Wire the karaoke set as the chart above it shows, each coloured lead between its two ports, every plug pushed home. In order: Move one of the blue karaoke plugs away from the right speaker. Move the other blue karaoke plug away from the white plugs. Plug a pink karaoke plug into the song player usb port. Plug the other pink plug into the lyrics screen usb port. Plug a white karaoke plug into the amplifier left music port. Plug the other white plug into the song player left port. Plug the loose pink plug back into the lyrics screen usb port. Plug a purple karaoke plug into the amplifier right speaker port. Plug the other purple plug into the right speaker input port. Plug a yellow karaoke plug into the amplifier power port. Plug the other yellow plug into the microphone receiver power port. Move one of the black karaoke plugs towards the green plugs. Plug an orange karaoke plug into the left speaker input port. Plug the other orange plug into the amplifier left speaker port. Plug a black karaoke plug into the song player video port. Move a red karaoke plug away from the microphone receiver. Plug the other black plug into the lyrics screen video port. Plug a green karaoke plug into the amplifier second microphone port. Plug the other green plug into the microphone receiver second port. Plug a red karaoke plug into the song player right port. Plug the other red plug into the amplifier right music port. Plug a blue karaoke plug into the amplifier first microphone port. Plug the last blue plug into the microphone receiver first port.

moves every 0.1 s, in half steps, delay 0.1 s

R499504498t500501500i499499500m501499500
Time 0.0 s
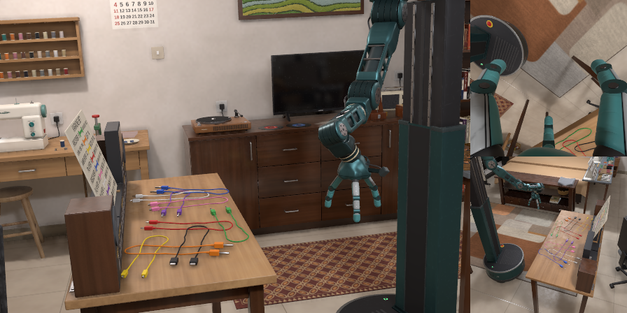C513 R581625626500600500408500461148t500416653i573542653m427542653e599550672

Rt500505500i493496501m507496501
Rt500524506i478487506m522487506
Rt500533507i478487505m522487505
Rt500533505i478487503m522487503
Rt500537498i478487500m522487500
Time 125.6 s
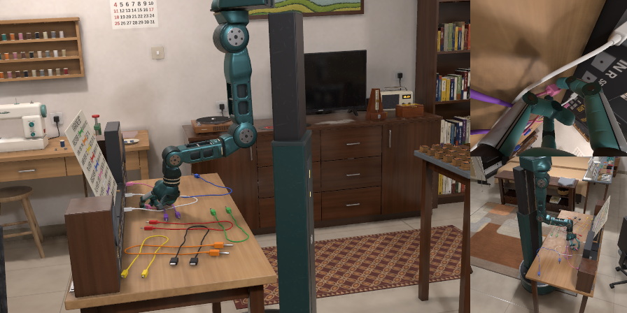C513 R414649719436565541445424535035t500530606i520512652m479512653e504586716

R501502494
hold
hold
hold
Ri491495501m509495500
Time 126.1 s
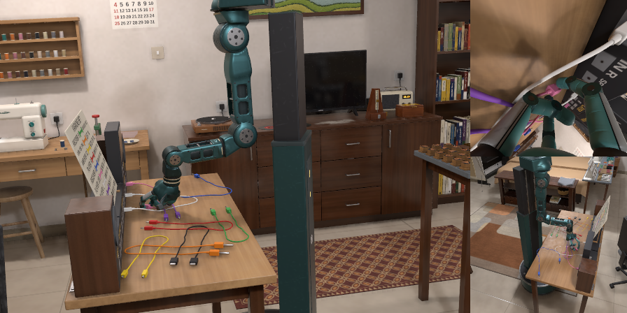C513 R414649719437566541445424535035t500530606i520512652m479512653e504586716

Ri482490491m518489491
Ri481489489m519489489
Ri482489488m518489488
Ri482490488m518490488
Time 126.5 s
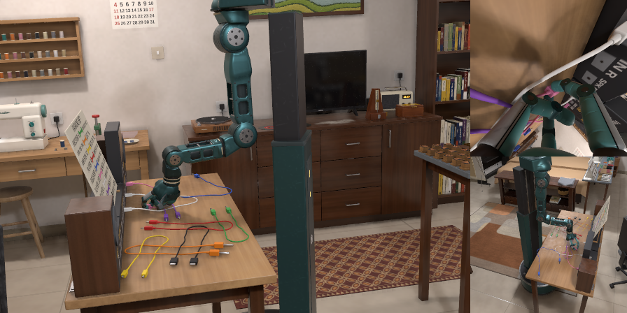C513 R414649719437566541445424535021t500530606i512507650m488507651e504586716

Ri482490488m518490488
hold
hold
Rt500500499
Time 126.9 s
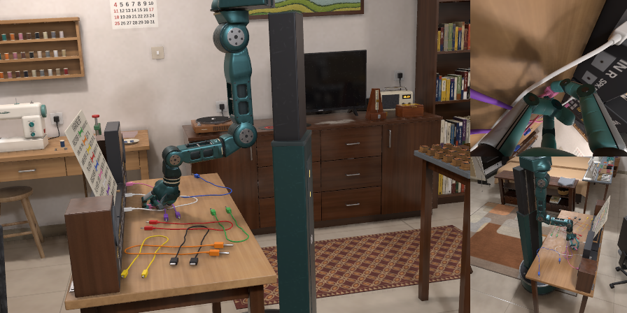C513 R414649719437566541445424535020t500530607i511506649m488507649e504586716

Rt500500498
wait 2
R505480494500496500500
R509458496502492499500
R510446500506488495500
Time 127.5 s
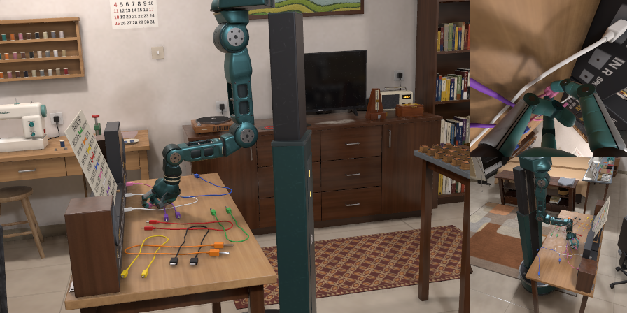C513 R414647719436566540445424535020t500530605i511506649m488507649e505586716

R510448507512486493500
R506458515520482490500
R501468522528480487500
R499474526531480488500
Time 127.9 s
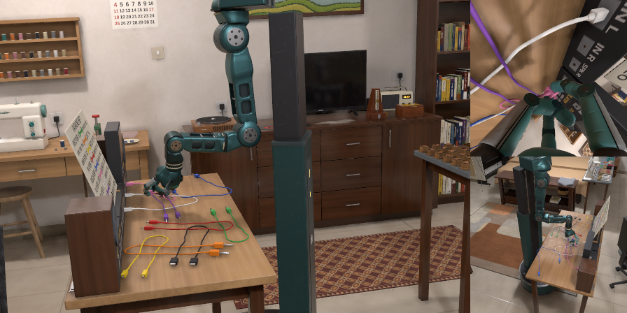C513 R416635723435565538437425519020t500529605i511506649m488507649e508585717

R499476526531480488500
R502476526532480489500
R502476526531480492500
R503476525531480492500
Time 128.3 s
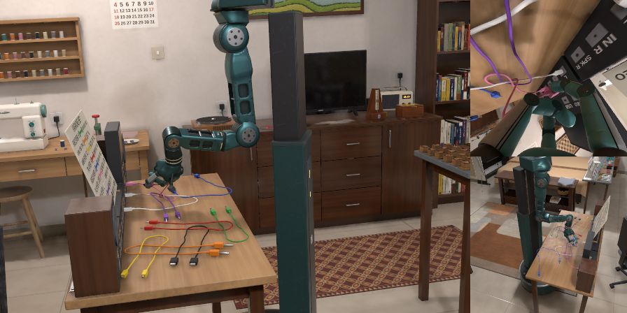C513 R416629730434562542430429493020t500530605i511506649m488507649e507585716

R501476524532480494500
R499478523534480495500
R497480522534480495500
R493482520535484497500
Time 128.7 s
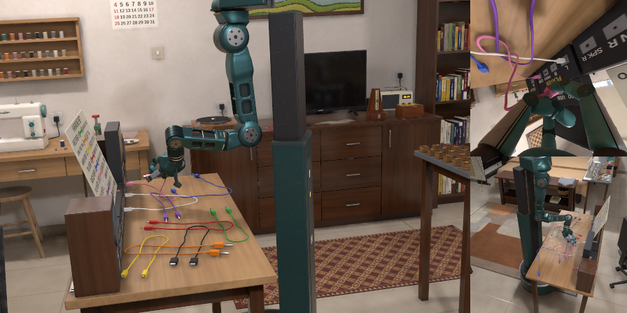C513 R415623737429554545430437466020t500530605i511506649m488507649e509585717

R490486520536486498500
R486492518537486500500
R483494517537488500500
R481496519536488501500
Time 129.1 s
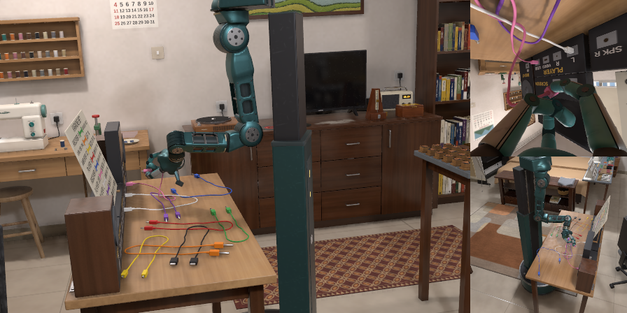C513 R413620743425543550434450444020t500530605i511506649m488507649e510585717

R481496519537488503500
R481496519537488503500
R481496519537490503500
R481496519537490503500
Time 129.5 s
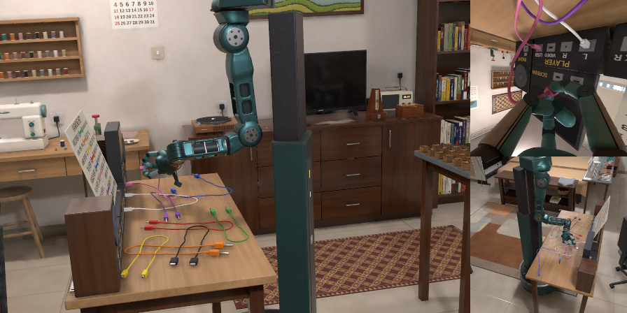C513 R409618747420530552440464428020t500530605i511506649m488507649e509585717

R481496519538488504500
R483496520536488506500
R481496519536488506500
R479500518536490506500
